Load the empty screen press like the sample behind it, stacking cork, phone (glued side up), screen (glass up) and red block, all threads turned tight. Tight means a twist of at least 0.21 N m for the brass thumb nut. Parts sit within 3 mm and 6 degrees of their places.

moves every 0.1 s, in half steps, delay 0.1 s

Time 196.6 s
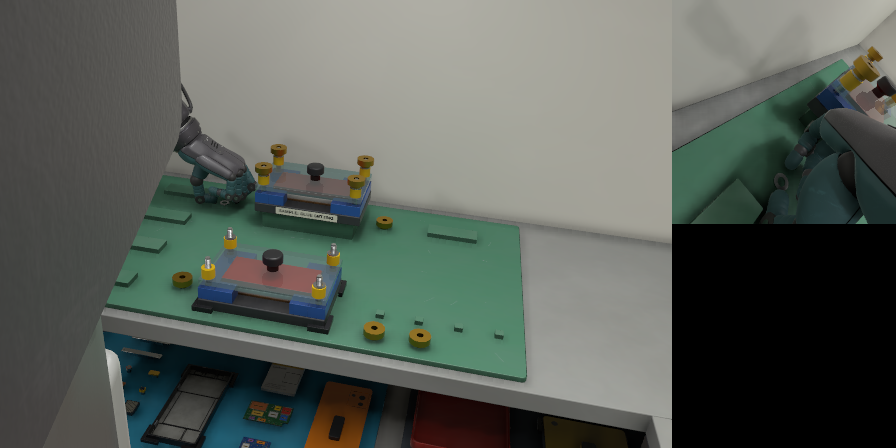C528 R455634510501600500600499504008t517528604i518567605m506537587r491532578l481532571e428577481

hold
Rt500503500i501495499
Ri501495499
Rt500501500i501495499
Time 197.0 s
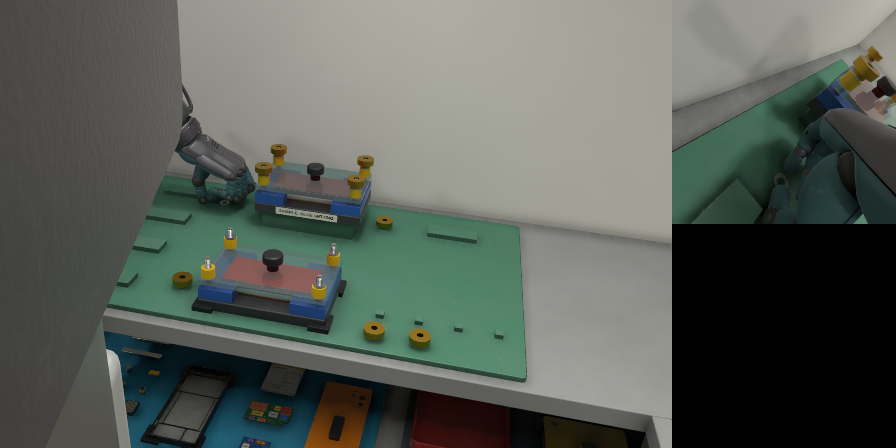C528 R455634510500600500600500504001t517533604i518563605m506537587r491532578l481532571e428577481

Rt500502500i500495499
Rt500503500i500495499
Rt500503500i500496499
Rt500503501i500501500
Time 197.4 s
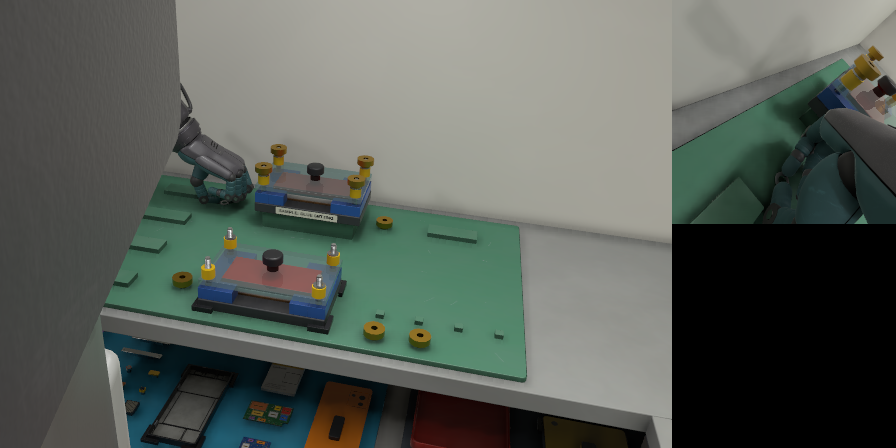C528 R454634510500600500600500505000t517536603i519557604m506537587r491532578l481532571e428577481

Rt501503501
hold
Rt500503500
hold
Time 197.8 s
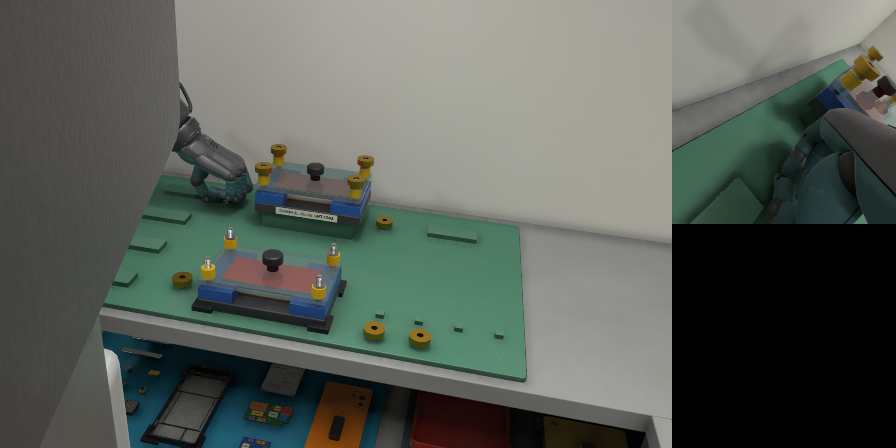C528 R454634510500600500600500505000t518540604i519558604m506537587r491532578l481532571e428577481

hold
Rt500501501
hold
Rt500501501
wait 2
R502498501
R502490501
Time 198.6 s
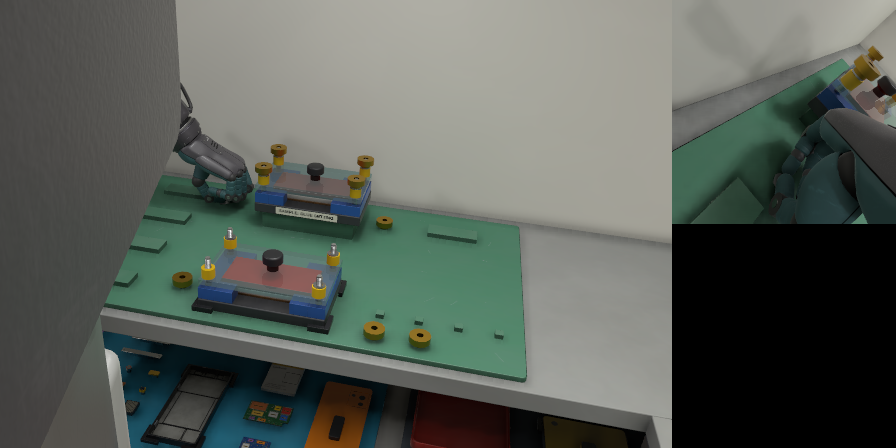C528 R454634510500600500600500504000t518544603i519558604m506537587r491532578l481532571e428577481

R500484500t500496500
R500482500t500499498i500497498m500499498r500499498l501500499
R500486500t500498500i500499500m500499500r500500499l501500500
R502492501t500502500i501496499
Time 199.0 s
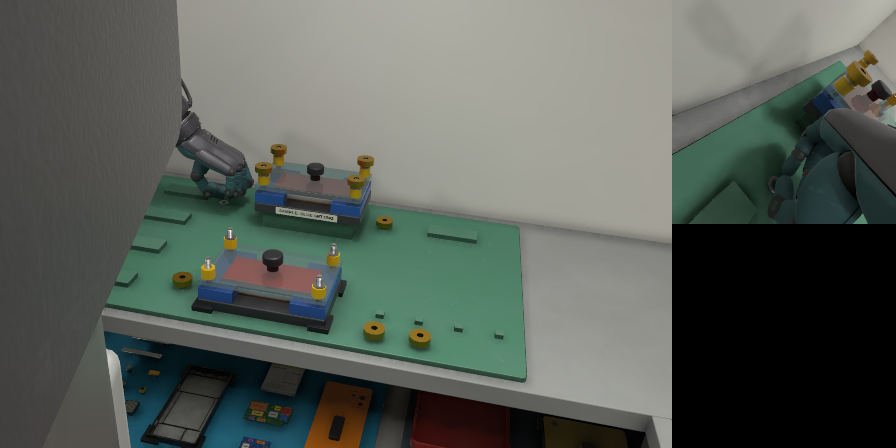C528 R454631510500600500600500505000t517541603i519558603m506536586r491531578l481532571e428575481

Rt500502501i501496500m500500501
hold
Ri500498499
R500496500t500494500i499505501
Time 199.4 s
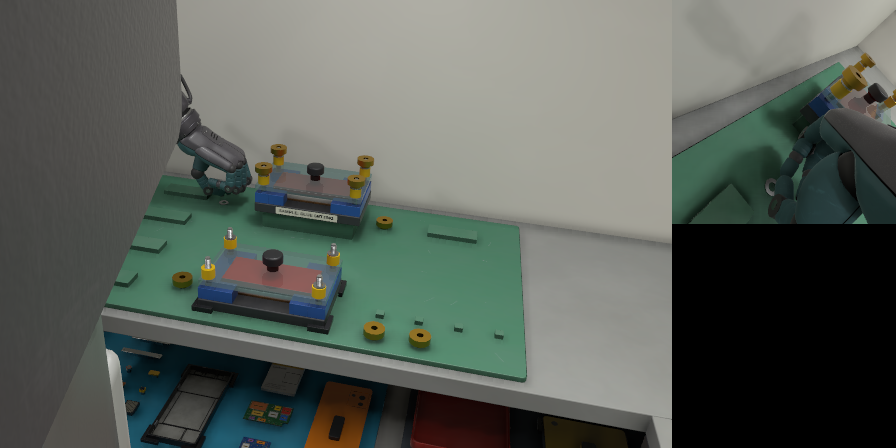C528 R454630510500600500600500505000t517542604i520554604m506536587r491532578l482532570e428574481

R500488500t500491501i499508501
R500486500t500489500i498510501
R500490500t500490500i498509501
R502498501
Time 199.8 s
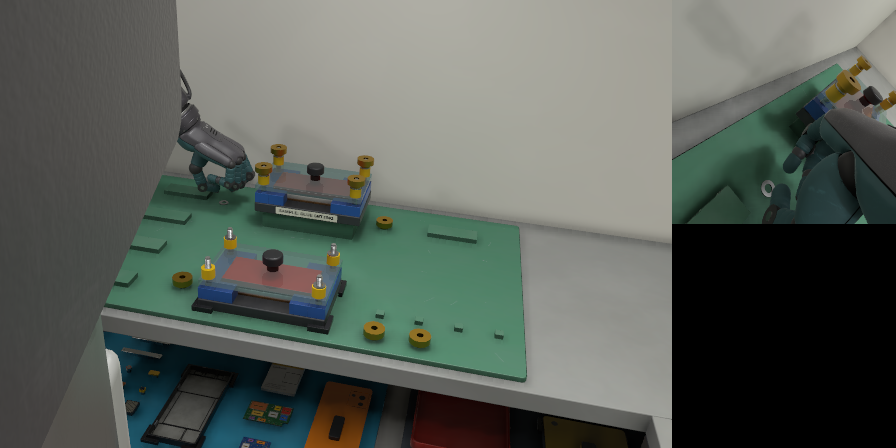C528 R454628510500600500600500505002t517533605i518563605m507536587r491532578l482532570e428572481

R502504501
Ri500501500
hold
hold
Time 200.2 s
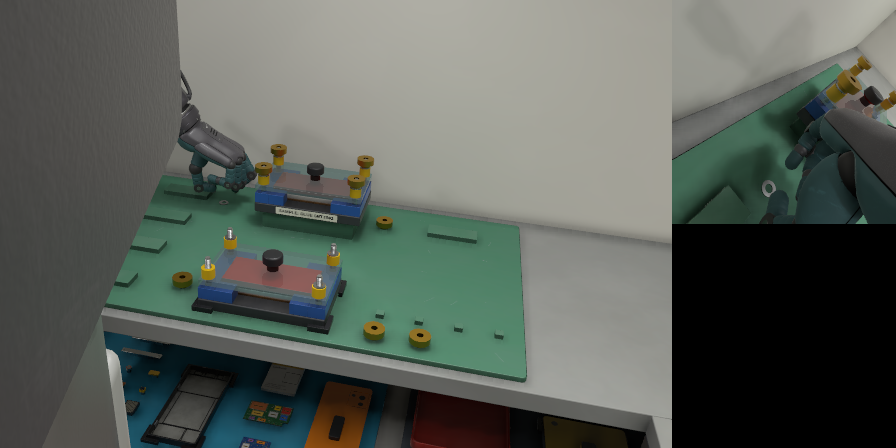C528 R454628510500600500600500505008t517528604i518567605m507536587r491532578l482532570e428572481

R500514500502500501500
R497526500
R499524502
R500516500
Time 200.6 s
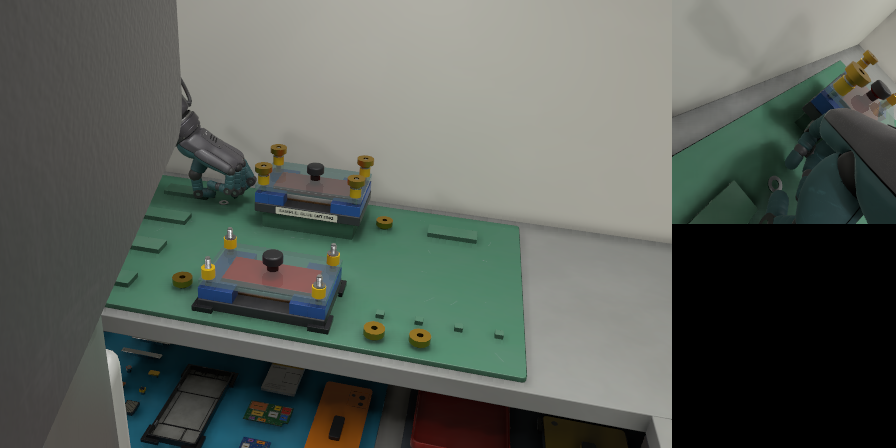C528 R454632510500600500600500504009t517528604i518567605m507536587r491532578l482532570e428575481

R501512498
R501508498
hold
hold
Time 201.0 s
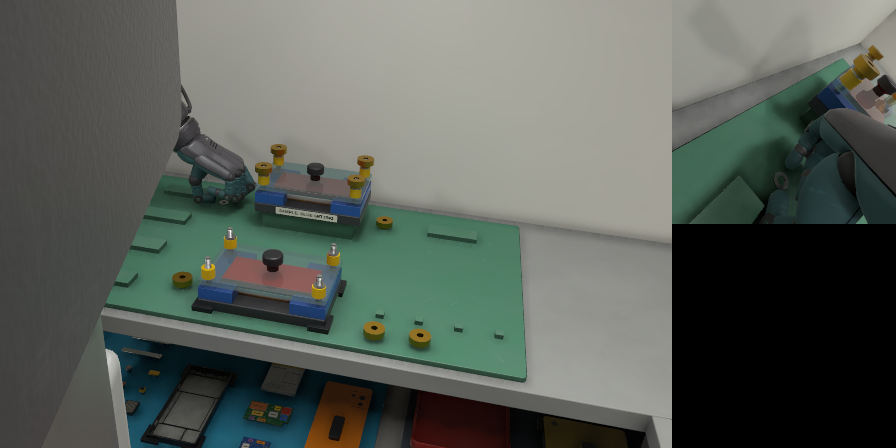C528 R454634510500600500600500504008t517528604i518567605m507536587r491532578l482532570e428577481

hold
R502502501
R502504501
hold
Ri499501501
hold
Ri499501502
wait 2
Rt500504499i500498500
Rt500505500i501495500
Rt500505500
Rt500503500i501495499
